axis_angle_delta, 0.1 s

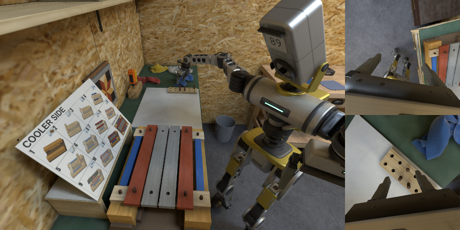R -4 -815 109, 10 -31 -94, -95 -30 -1, 67. L 387 263 389, 0 0 -100, 46 -89 0, 110. Base. Camera 729 268 737, -41 -69 -60, -85 52 -1

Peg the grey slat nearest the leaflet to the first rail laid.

right position: -1.1 -1.9 -0.3; rotation: -0.23 -0.02 -0.97 3.5
left position: 0.0 0.0 0.0
base: 0.0 0.0 0.0
